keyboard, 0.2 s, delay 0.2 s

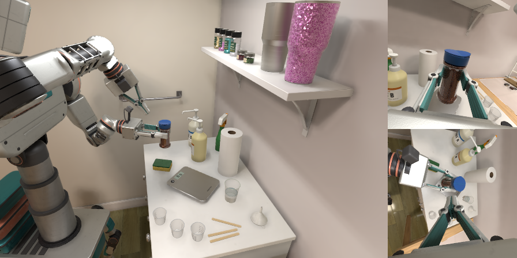R -184 346 803, 44 86 26, 80 -51 31, 0. L -118 475 855, 99 5 -14, -14 0 -99, 41. Camera 760, 1 47 88, 100 -2 0

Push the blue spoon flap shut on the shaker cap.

R> d25 f9 w11 L> x9
